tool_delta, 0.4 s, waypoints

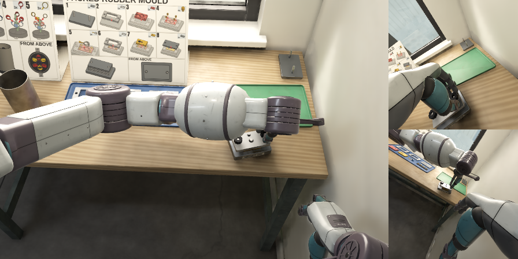R 253 740 264, 0 100 0, 10 0 100, 119, tips 21 -14 152, 30 130 154, 6 130 155. L 220 847 637, 1 100 0, 11 0 -99, 18, tips 21 -39 153, 34 -77 155, 9 -75 154. Base. Camera 916, 1 79 61, 100 -1 0

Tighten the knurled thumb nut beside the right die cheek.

R500500500t500500500i500500500m500500500 L499498500500499569482t501486497i499507498m500506497 B500500500
